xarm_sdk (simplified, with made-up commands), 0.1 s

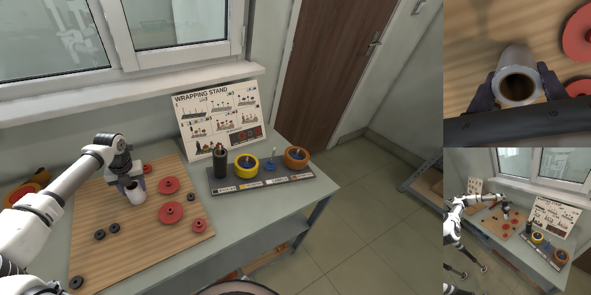R 601 412 67, 1 -1 -100, 50 -87 1, 57. Base. Camera 252 17 659, 72 15 -67, 20 -98 0
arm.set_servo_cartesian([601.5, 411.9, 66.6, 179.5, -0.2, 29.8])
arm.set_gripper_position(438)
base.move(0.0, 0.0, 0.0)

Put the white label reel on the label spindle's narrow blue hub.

arm.set_servo_cartesian([604.2, 398.1, 93.6, 179.5, -0.3, 29.8])
arm.set_gripper_position(394)
base.move(-0.1, 0.0, 0.0)
